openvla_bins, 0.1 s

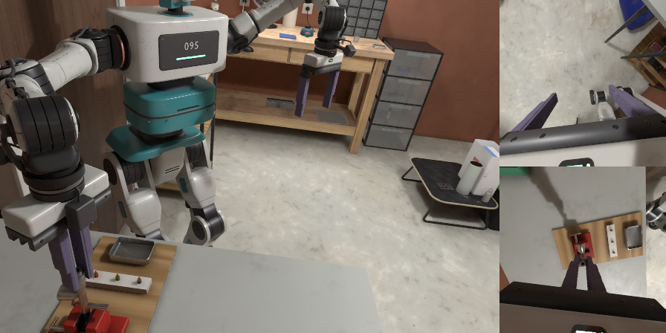R -266 169 550, -10 85 52, 41 -44 80, 17. L 196 -181 1095, -10 85 52, -72 30 -62, 128. Camera 629, 10 -85 -52

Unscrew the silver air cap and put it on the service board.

128 128 128 132 94 107 0 128 128 128 128 128 128 255
